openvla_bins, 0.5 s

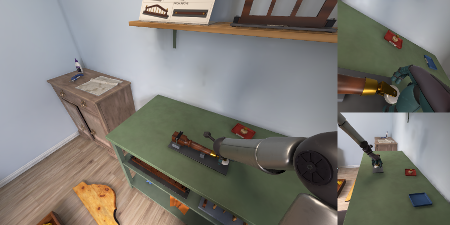R 295 247 706, -1 78 63, 82 -35 44, 61, tips 15 9 125, 24 84 125, 6 85 126, -10 40 63, -22 40 56. Base. Camera 705, 0 -78 -63

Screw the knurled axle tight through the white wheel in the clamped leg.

150 89 128 128 122 123 93 128 134 128 128 120 128 128 120 128 128 128 129 128 128 129 128 128 128
